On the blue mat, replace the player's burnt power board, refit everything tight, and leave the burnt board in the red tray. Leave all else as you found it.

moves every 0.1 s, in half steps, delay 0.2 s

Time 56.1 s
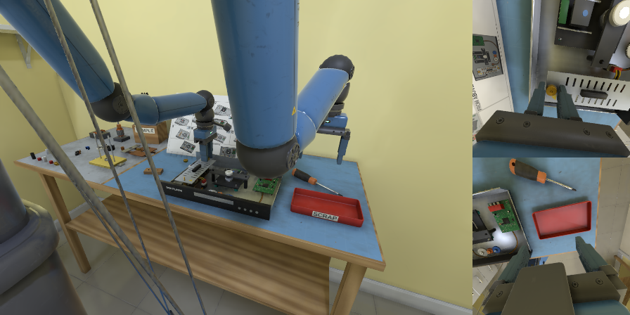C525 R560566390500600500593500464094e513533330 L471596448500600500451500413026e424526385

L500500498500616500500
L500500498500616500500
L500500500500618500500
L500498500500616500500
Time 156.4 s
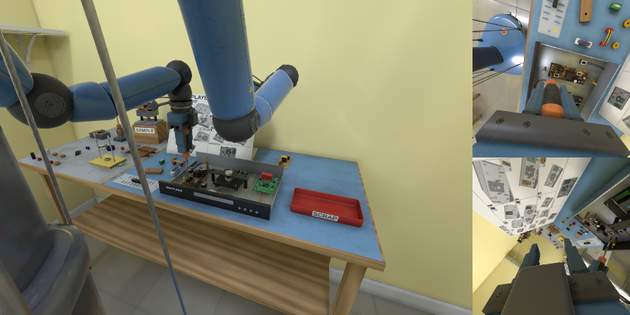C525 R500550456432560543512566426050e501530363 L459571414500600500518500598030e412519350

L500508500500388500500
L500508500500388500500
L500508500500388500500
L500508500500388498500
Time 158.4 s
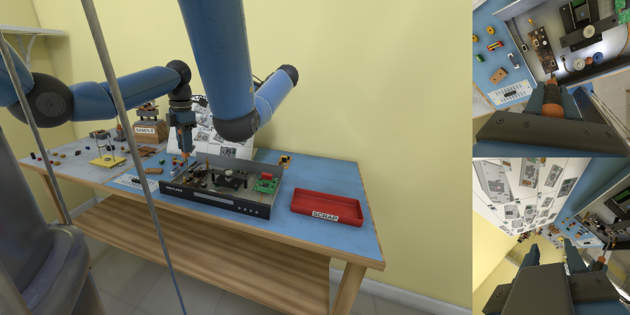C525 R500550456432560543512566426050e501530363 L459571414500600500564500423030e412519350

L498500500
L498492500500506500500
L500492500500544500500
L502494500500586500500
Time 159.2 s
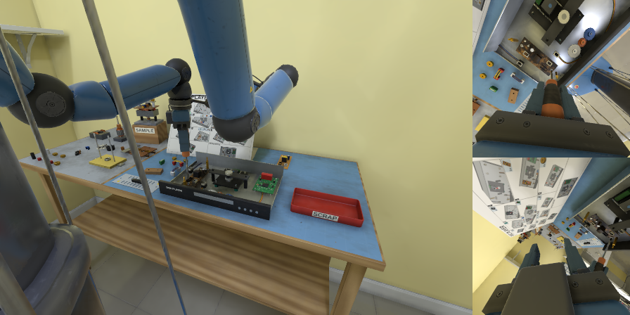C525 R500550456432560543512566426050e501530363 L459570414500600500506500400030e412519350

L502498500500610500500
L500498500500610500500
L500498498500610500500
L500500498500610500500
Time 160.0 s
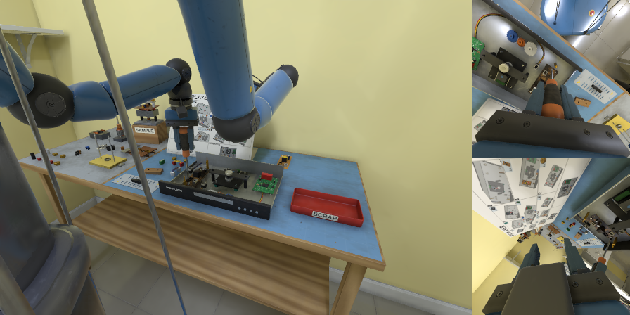C525 R500550456432560543512566426050e501530363 L459570414500600500400500503030e412519350

L498500498500610500500
L498498498500610500500
L498500498500610500500
L500498500500610500500
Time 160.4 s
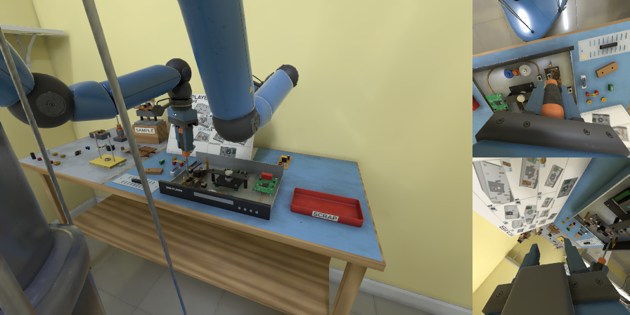C525 R500550456432560543512566426050e501530363 L459570414500600500443500582030e412519350

L500498500500610500500
L498500500502610500500
L498500500502610500500
L498498500500610500500
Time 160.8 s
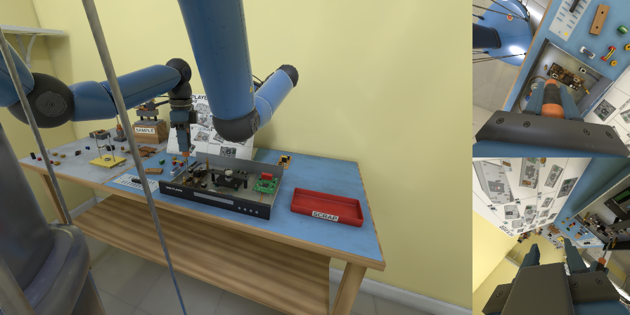C525 R500550456432560543512566426050e501530363 L459570414500600500512500599030e412519350

L500498500500610500500
L500500500500602500500
L500508500500564500500
L500514500500514500500
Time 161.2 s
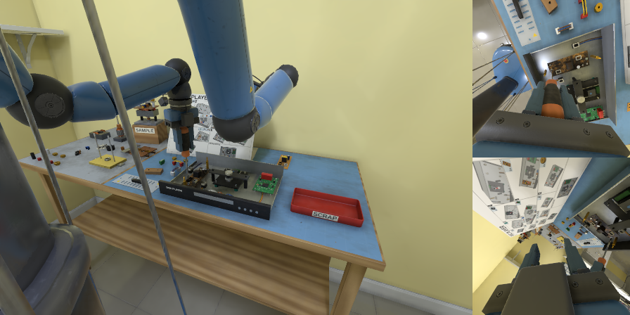C525 R500550456432560543512566426050e501530363 L459570414500600500581500558030e412519350

L498510500500456500500
L498510498500412500500
L500510498500392500500
L500508500500390500500
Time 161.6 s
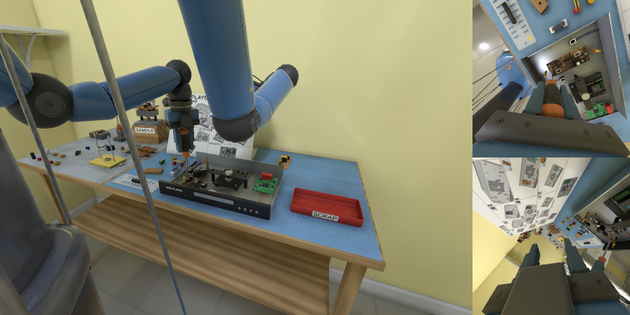C525 R500550455432560543512566426050e501530363 L459571414500600500578500562030e412519350

L500508500500390500500
L500508498500388500500
L500508498500386500500
L500508500500388500500
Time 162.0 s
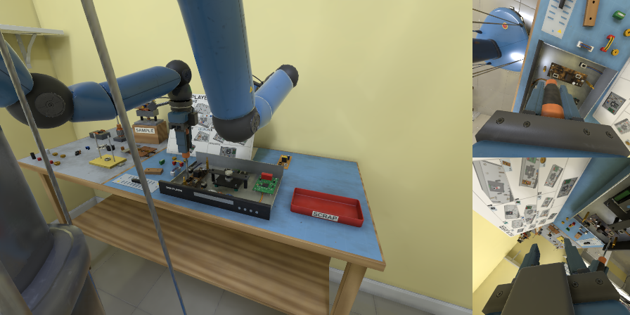C525 R500550456432560543512566426050e501530363 L459571414500600500508500600030e412519350

L500508500498388500500
L498508500500388500500
L498508500500388500500
L498508500500388500500
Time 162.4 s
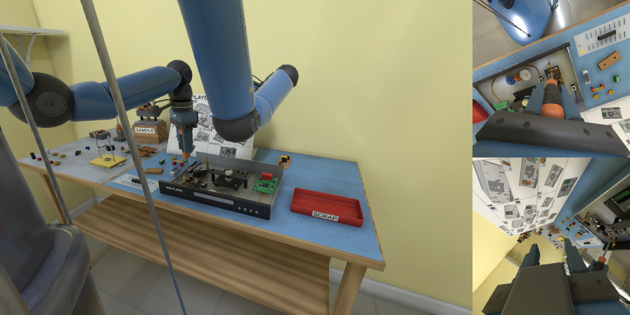C525 R500550456432560543512566426050e501530363 L459571414500600500424500565030e413519350

L498508500500388500500
L498508500500388500500
L498508500500388500500
L498508500500388500500
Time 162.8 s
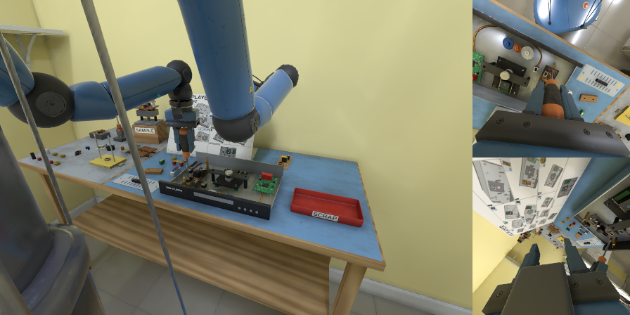C525 R500550456432560543512566426050e501530363 L459571414500600500400500499030e412519350

L498508500500388500500
L498508500500388500500
L498508500500388498500
L498508500500388498500
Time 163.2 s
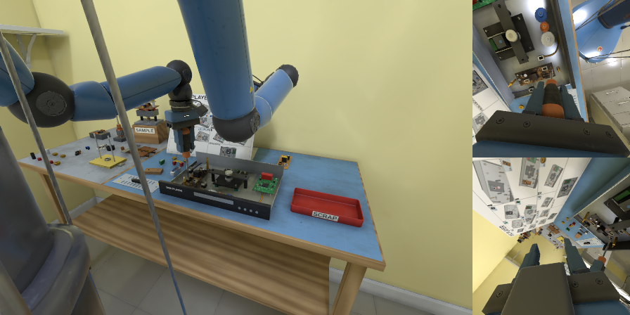C525 R500550456432560543512566426050e501530363 L459571415500600500442500419030e412519350

L498508500500388500500
L498508500500388500500
L498508500500388500500
L498508498500396500500
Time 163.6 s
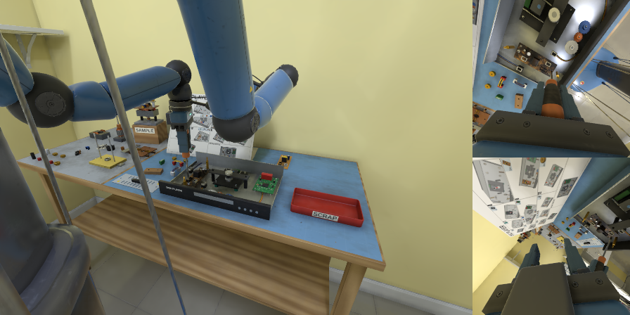C525 R500550456432560543512566426050e501530363 L459571415500600500521500402030e412519350

L498508498500434500500
L498508500500474500500
hold
hold
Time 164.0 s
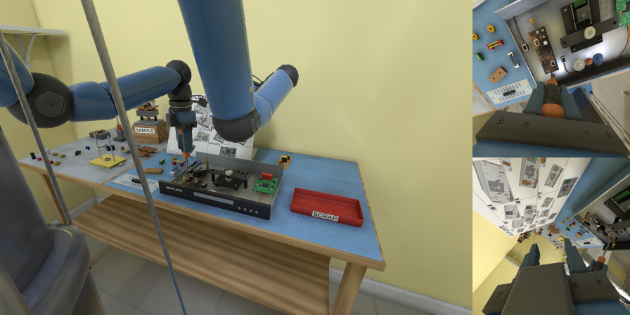C525 R500550456432560543512566426050e501530363 L459571414500600500564500424030e412519350

L498500498
L498490498
L500472500
L500452502502500498500
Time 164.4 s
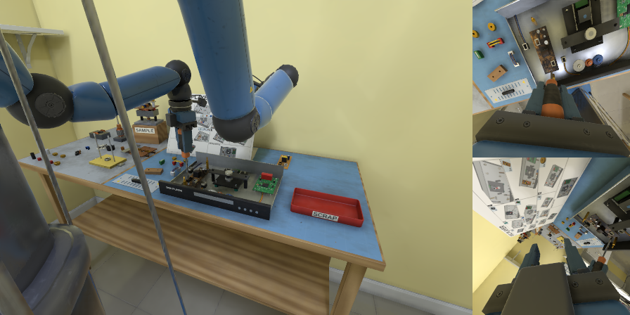C525 R500550456432560543512566426050e501530363 L459570414500600500565500424030e412520350

L503434505505500497500
L508426510508500493500
L513430515512500490500
L513444517512500490500
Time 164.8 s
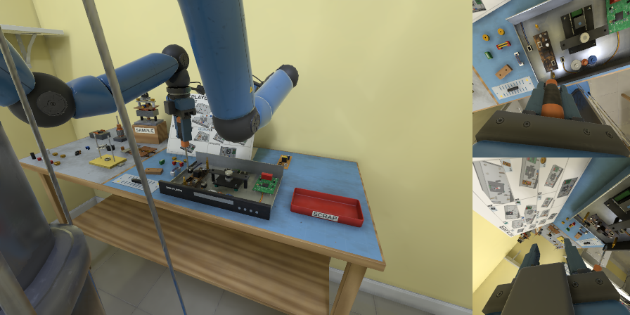C525 R500550456432560543512566426050e501530363 L460557416503600504565501424030e413519351

L508468510507500495500
L502488502502500498500
L500498500
hold
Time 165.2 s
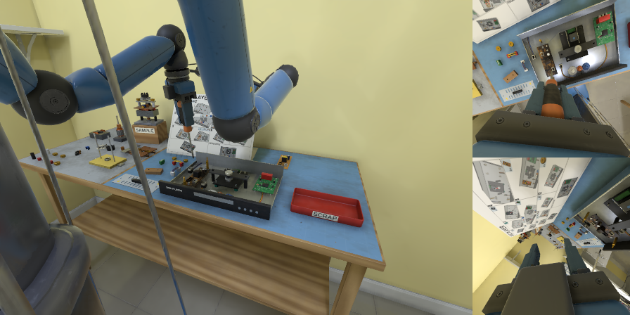C525 R500550456432560543512566426050e501530363 L461549418507599510565503424030e413518351

B501499500
B505496500
B513491500
B521485500
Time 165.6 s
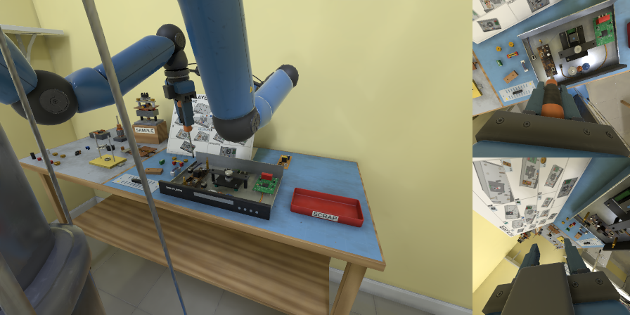C525 R500549456432560543512566426050e501530363 L461549418507599510565503424030e413518352

B526481500
B528480501
B526481501
B521485500
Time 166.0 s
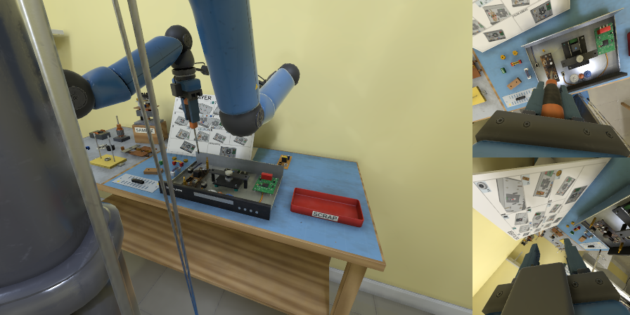C525 R505550469432560543512566426050e505530376 L466549431507599510566503425030e418518364

B512491500
hold
hold
hold
